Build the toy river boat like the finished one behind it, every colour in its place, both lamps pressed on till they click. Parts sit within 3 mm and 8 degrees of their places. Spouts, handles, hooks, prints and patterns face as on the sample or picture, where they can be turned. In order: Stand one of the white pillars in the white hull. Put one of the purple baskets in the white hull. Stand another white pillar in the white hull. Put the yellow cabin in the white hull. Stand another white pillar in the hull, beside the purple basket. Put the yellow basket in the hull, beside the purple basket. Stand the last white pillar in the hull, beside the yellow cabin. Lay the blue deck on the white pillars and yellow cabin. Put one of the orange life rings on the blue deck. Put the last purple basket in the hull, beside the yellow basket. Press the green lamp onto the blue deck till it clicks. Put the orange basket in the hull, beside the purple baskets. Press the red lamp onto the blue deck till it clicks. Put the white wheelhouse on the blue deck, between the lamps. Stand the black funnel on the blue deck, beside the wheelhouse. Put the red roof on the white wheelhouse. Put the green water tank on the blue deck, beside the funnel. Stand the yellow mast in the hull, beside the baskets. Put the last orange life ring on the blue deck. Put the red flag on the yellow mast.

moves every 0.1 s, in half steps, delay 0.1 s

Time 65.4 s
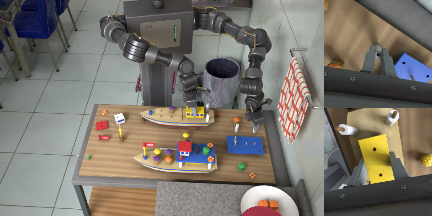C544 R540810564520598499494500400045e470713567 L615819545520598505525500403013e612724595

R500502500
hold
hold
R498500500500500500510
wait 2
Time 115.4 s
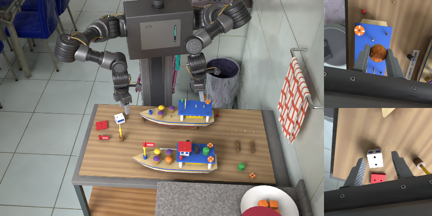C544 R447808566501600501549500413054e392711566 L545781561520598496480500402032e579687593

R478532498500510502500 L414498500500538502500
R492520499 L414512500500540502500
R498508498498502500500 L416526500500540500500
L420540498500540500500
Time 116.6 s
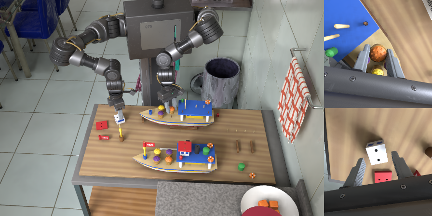C544 R440815565500600500542500409054e387716566 L509806560511598484417500444032e550702583

hold
hold
hold
hold
hold
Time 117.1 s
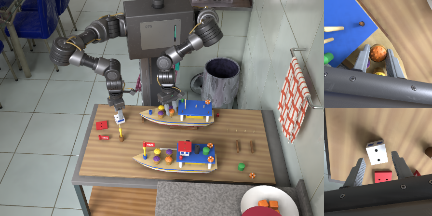C544 R440815565500600500542500409054e387716566 L509807560510598483416500446032e550703582

L500504502
L500510502
L500512502
L500510500
L500508500
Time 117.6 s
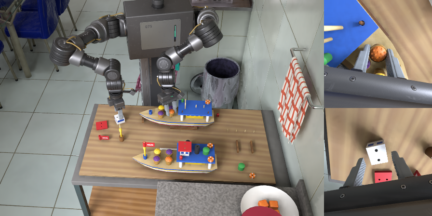C544 R440815565500600500542500409054e387716566 L509809561510598483416500446032e550704582

L500508502
L502510502
L500514500
L500512500
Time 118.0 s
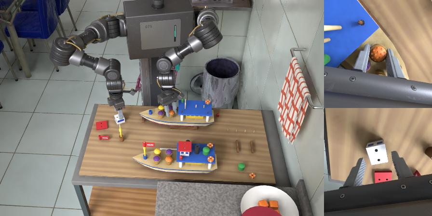C544 R440815565500600500542500409054e387716566 L509811561510598483416500446032e550706581

L500508500
hold
hold
L500500500
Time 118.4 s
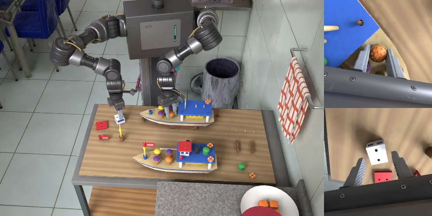C544 R440815565500600500542500409054e387716566 L509812561510598483416500446032e550707581

hold
hold
L500500500500500500510
hold
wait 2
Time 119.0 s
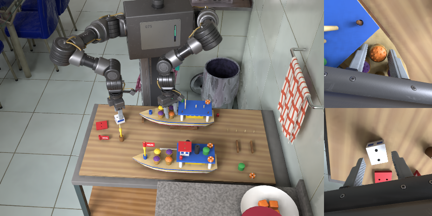C544 R440815565500600500542500409054e387716566 L509813561510598483416500446042e550707581

L500488500
L500466500
L502438502502496504500
L506412504503490508500
L514398505505486510500
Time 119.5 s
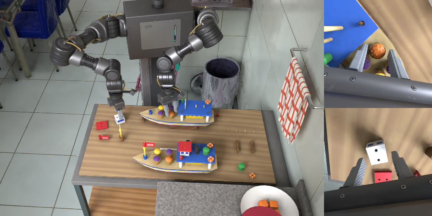C544 R440815565500600500542500409054e387716566 L509807561510598484416500446042e551703582

L525392506505484510500e557428534
L539396511507484510500e569432539
L555402512507482512500e583440542
L573420517509482511487e597456543
